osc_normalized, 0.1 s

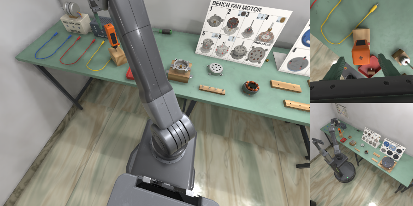R 514 434 1058, 0 0 -100, 76 -64 0, 75. Base. Camera -103 21 1432, 50 13 -86, 26 -97 0

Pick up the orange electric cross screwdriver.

[-0.003, -0.002, -0.053, 0.000, 0.000, 0.000, -0.36, 0.000, 0.000, 0.000]
